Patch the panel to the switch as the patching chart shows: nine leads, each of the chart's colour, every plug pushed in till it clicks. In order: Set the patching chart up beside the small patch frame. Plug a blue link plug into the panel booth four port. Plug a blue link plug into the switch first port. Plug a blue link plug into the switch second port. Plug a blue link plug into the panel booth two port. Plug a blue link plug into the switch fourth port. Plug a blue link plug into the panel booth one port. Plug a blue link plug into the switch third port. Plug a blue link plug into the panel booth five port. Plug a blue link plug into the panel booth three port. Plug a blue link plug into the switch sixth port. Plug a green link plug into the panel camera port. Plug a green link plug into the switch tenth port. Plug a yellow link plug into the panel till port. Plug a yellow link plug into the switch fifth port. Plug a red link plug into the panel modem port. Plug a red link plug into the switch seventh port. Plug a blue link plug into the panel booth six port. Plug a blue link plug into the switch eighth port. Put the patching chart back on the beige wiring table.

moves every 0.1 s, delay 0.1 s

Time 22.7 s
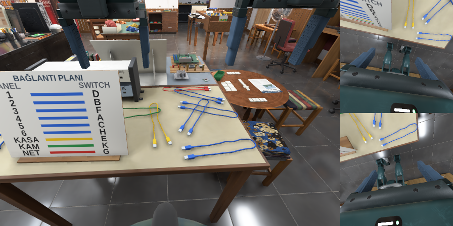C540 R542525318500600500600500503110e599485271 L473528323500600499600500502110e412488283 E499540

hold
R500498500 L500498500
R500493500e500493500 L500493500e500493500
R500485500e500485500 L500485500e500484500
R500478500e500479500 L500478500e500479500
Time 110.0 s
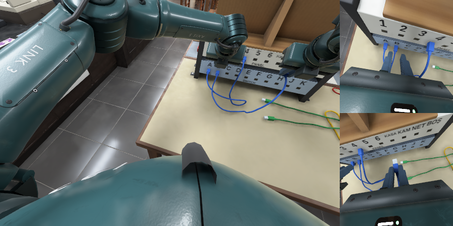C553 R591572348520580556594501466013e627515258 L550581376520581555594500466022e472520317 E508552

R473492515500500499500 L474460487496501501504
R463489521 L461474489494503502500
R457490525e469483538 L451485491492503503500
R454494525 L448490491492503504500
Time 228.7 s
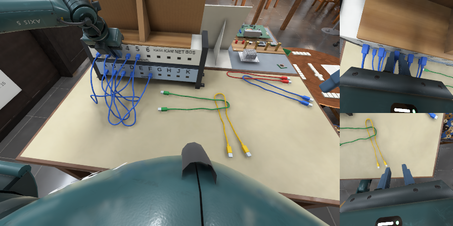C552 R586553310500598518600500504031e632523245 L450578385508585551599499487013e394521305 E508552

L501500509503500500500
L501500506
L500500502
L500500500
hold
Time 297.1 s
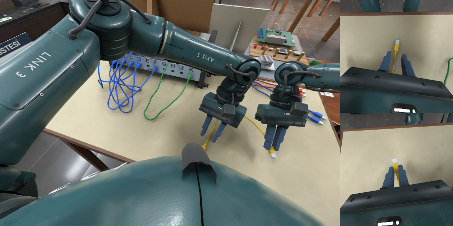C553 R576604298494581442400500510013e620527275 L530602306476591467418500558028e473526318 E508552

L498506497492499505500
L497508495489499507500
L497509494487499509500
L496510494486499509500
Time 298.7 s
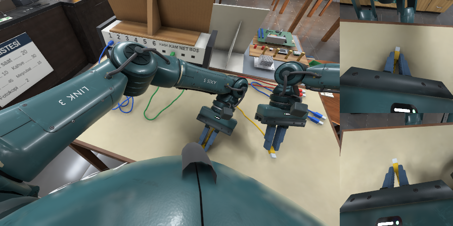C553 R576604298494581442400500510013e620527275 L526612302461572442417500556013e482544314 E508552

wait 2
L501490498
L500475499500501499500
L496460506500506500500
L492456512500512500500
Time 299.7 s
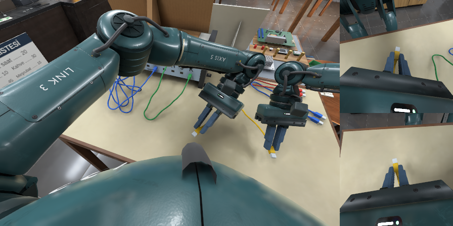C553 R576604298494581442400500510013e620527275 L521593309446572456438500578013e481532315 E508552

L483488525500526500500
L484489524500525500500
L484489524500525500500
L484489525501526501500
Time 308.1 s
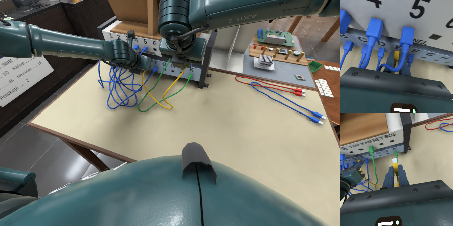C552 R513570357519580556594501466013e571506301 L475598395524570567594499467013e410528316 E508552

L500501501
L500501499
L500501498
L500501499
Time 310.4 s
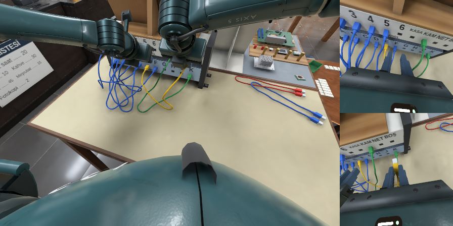C553 R513570357519580556594501466013e571506300 L479575377525569568594499467027e402517309 E508552

R482488511 L462468485490492503503
R468490521 L451478486487490504500
R459498528 L446485487485488504500e480493477
R455507532 L444489488485487503500e481495477
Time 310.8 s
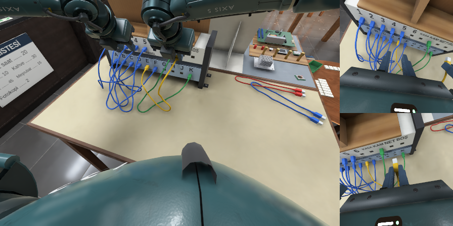C553 R503567363520581556594501466013e563506301 L463562370514579560598500478030e393510299 E508552

R458513532501499500500 L444489488485487502500
R473520531 L444489488484487502500
R489523529 L444489487484488501500
R500519522 L445489487484488500500
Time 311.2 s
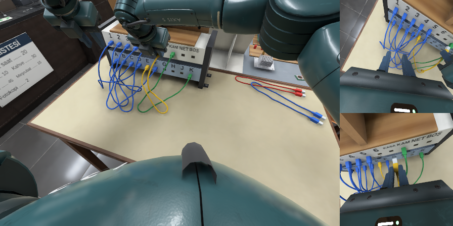C553 R490573376520581555594500466013e542517303 L440558365502591542600500496030e386510291 E508552

R502512513 L446489487485488500500
R502505506 L451490488486488500500
L459492490488490499500e496499493
R501500501 L471495494492493499500
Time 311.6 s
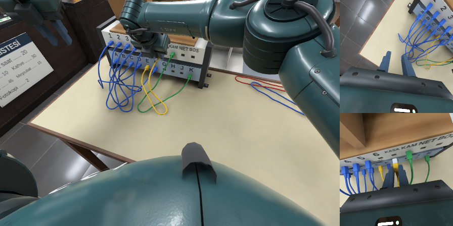C553 R490578381519581556594501466013e538523304 L419553360497597523599500512030e381512285 E508552

L483497496495496500500
L492499498
hold
hold
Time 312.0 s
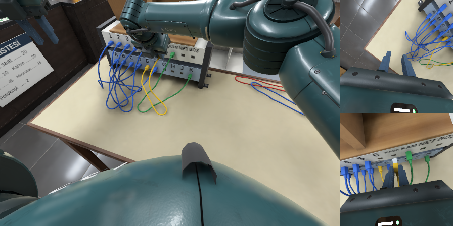C553 R490578381519581556594501466013e538523304 L413552358497599517599500517030e380512284 E508552

hold
R501502504
R503503509
R503502510
R503501509
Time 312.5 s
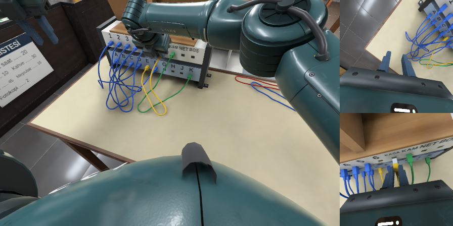C553 R491579383519581556594501466013e537524304 L413552358497599517599500517030e380512284 E508552

R502500508
R504500509 L500500501
R504501510
hold
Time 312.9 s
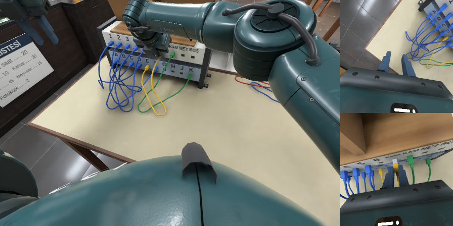C552 R491579385519582554594500466013e535526304 L413552358497598517599500517030e380512285 E508552

R503501508
hold
hold
R502500506
R503500508
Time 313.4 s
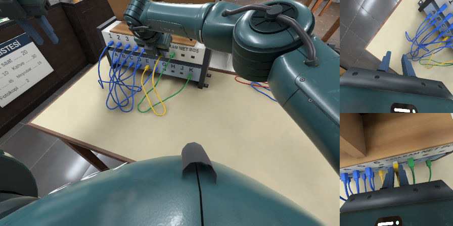C553 R491579386519581555594501466013e535526304 L413552358497599517599500517030e380512284 E508552

R504500511
R504500512
R504500511
R503500509
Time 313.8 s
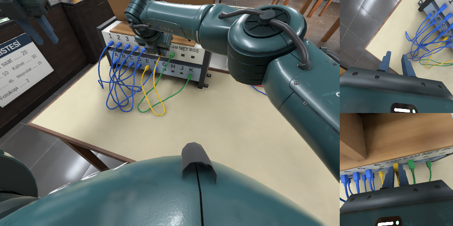C552 R492579387519582554594500466013e533527303 L413552358497599517599500517030e380512284 E508552

hold
hold
R502500506
R500500502
R500500500
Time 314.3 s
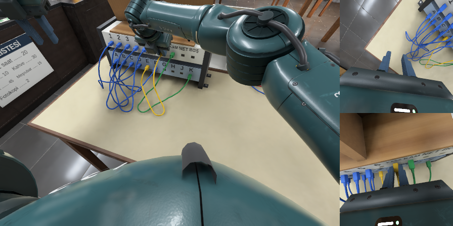C552 R492579387520582554594500466013e533527303 L413552358497599517599500517030e380512284 E508552

R499500499
R500500500
R500500501
hold
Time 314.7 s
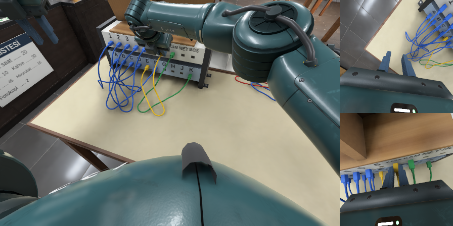C553 R492579387519581556594501466013e535526303 L413552358497599517599500517030e380512284 E508552

hold
R500500501501500500510
R500500501500500500506
R500500501500500500500
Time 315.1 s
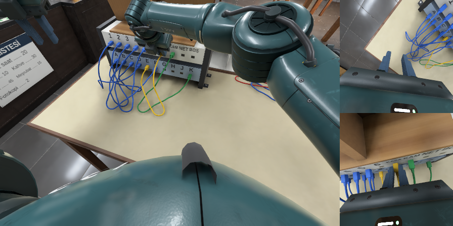C553 R492579387519581556594501466013e535526303 L413552358497599517599500517030e380512284 E508552

hold
hold
hold
R500499499500500500503
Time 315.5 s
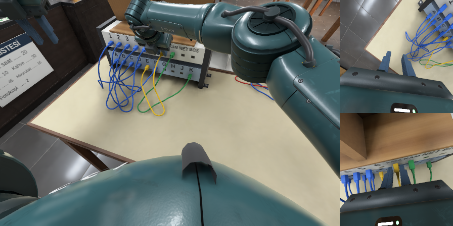C553 R492578387519581556594501466019e534526303 L413552358497599517599500517030e380512284 E508552

R498492495
R496484489
R493477481e512484500
R491475475e512480499
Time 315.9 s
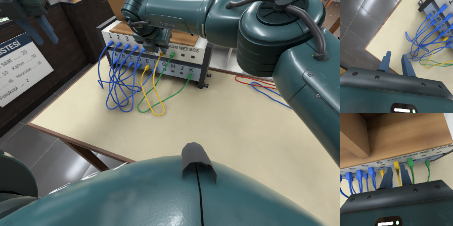C553 R491574384519581556594501466022e536524303 L413552358497599517599500517030e380512284 E508552

R491479475
R492486477
R494494482
R496498489
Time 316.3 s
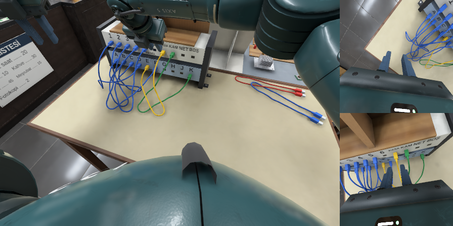C553 R487566374519580556594501466022e540516303 L413552358497599517599500517030e380512284 E508552

R498500495
hold
hold
hold
B500498498
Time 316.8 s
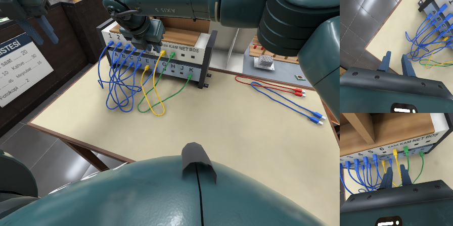C553 R486566372519581556594501466022e540515302 L413552358497599517599500517030e380512284 E508552

B499493493
B498486486
R502500500 B497479479
B497473473
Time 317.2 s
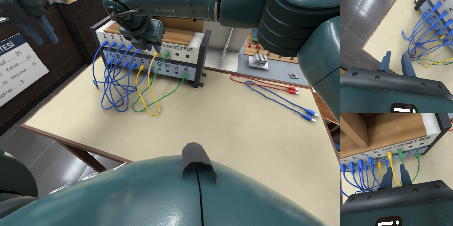C553 R486566372520581556594501466022e539515303 L413552358497599517599500517030e379512283 E508552

B496468469
B496466467
B495466467
B496468468
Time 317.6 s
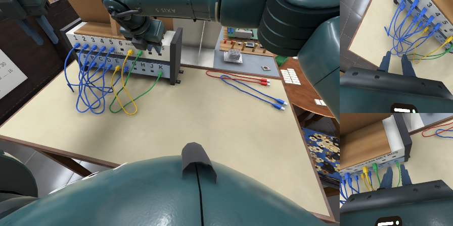C553 R486566372519581556594501466022e540515302 L413552358497599517599500517030e380512284 E508552

B496471471
B497476476
B498483483
B499490489
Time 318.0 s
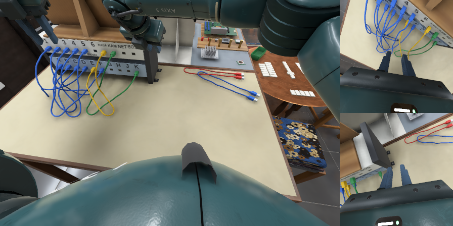C553 R486566372519581556594501466022e539515303 L413552358497599517599501517030e379512283 E508552

hold
hold
hold
hold
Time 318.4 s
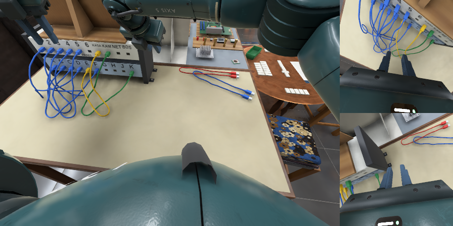C553 R486566372519581556594501466022e541515302 L413552358497599517599500517030e381512284 E508552

hold
hold
hold
R513501496499500500503 L513506502501501500500
R527502491 L528512505502503500496
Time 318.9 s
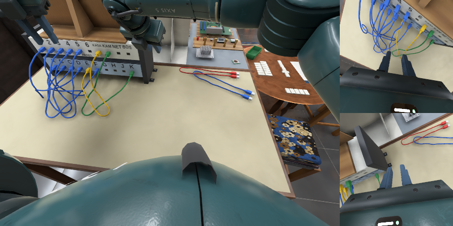C553 R486566372519581556594501466022e540515302 L413552358497599517599500517030e380512284 E508552

R542503487499500500500 L542518507503504501500
R549504484498499500500 L549521508504505501500
R552504482497499500500 L553524508504505500500e519493522
R552505482 L554523509504505499500e523492524
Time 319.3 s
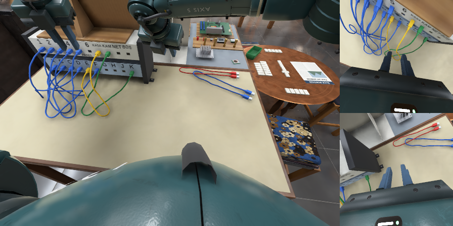C553 R502567367519581555594500467025e558511303 L428559361497598521599501512026e385511290 E508552

R552504482498500501500 L553523509504505500500e525494525
R553504482497500501500 L553524509504505500500e528497526
R553504482 L553523508504505500500e530499526
R553504482497500500500 L553523508504505499500e533500526
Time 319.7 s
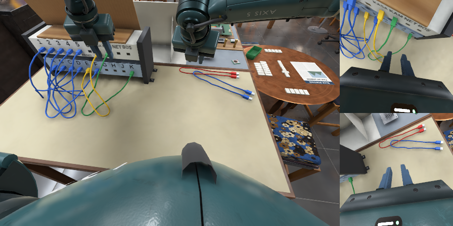C553 R523569359518583553595501468025e581508298 L450569364498596526600501505026e396508301 E508552

R552504482 L552523509504505499500e536501525
R553505482497500500500 L553524510504505500500
R552504483 L552523512504505500500
R552503483498500501500 L552522515505505499500
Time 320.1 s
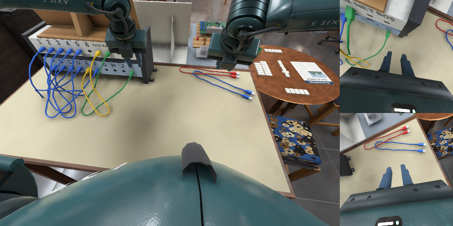C553 R546570352517584551595500468025e601509288 L472579368500595531600500498026e411509311 E508552

R552504482498500501500 L549520522504505499500
R551504482498499501500 L546518530504504499500
R546504485498499500500 L540516538503504500500
R538503488498500500500e521507470 L534513544503503500500
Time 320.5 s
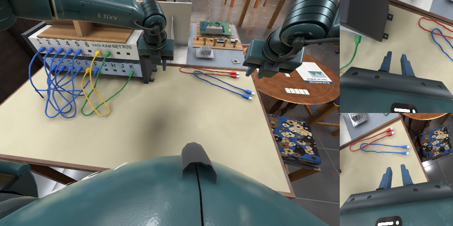C553 R568571345516586549595500469025e619513272 L493587377503593536600500492026e430515320 E508552

R525502491 L529511545503502500500
R515501495 L526510544503502500500
R507501498 L523514538503502500500
L518520531502502500500
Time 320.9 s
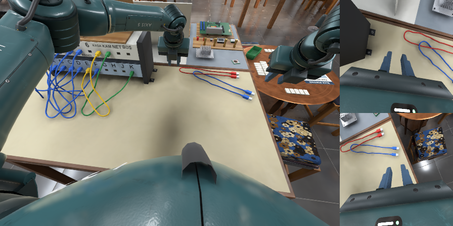C553 R580573341515586548595500469025e625516262 L507593394504592539599500488026e451527323 E508552

R500500500 L510521520
L503516509
L499509503
hold
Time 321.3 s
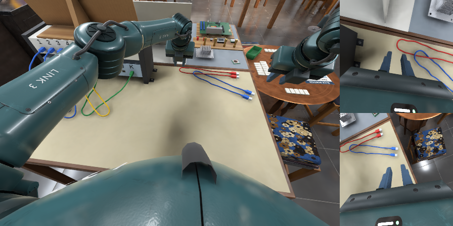C553 R580573341516586548595500469025e625517262 L513601403506592539599500486026e467539321 E508552

hold
hold
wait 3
L499500501
hold
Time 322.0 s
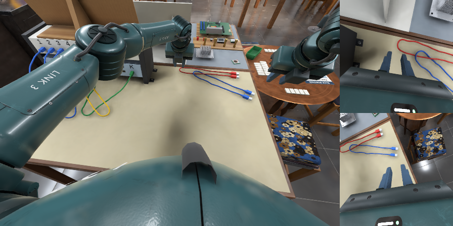C553 R580573341516586548595500469025e625517262 L512602403505592540599500486026e466539321 E508552

hold
L500501500501500500500
L501503503504500499500
L501505507507500499497
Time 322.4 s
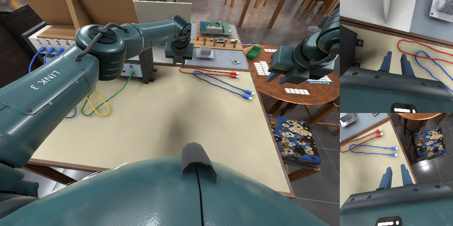C553 R580573341516586548595500469025e625517262 L512602403505591540599500486026e466539321 E508552

L502508511511500498500
L503510513514500498500
L503510514515500498500
L503510513514500498500
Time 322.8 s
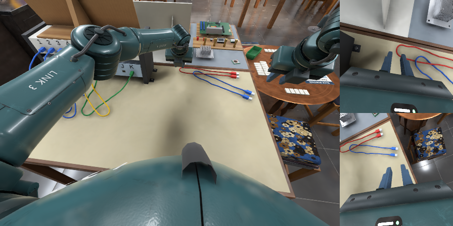C553 R580573341516586548595500469025e625517262 L513605407507584553599500486023e463540322 E508552

L503513509511501498500
L502516505507501499500
L501514502
L500510501
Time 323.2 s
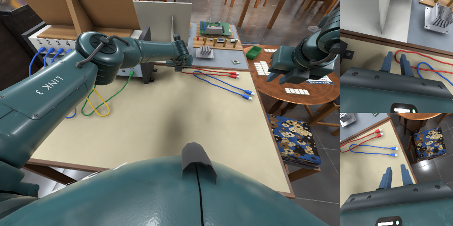C553 R580573341516586548595500469025e625517262 L514610411509575565599500486023e464544321 E508552

hold
L500502500
hold
L500500500500500500477
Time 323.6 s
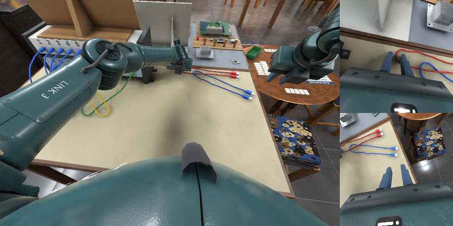C553 R580573341516586548595500469025e625517262 L514613412509574567599500486023e465546321 E508552

L500500500
hold
hold
hold
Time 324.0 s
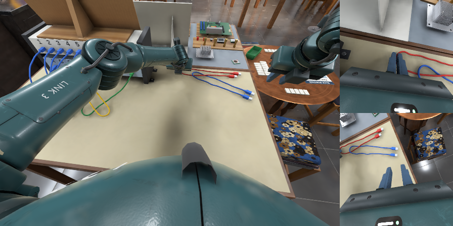C553 R580573341516586548595500469025e625517262 L514613412509574567599500486004e465546321 E508552

hold
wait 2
L498490494500497500500
L496479487500495500500e481475506
L493472480500493500500e477467507
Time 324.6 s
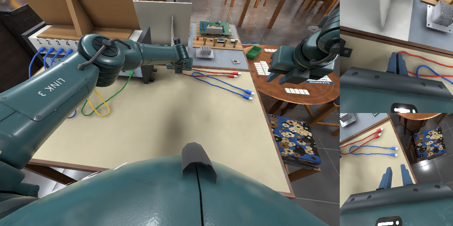C553 R580573341516586548595500469025e625517261 L513611410507574567599500489004e464544321 E508552

L492474475499491499500e481466504
L491477471499489499500e485466501
L491479468499487500500e489471499
L490481467500486500500
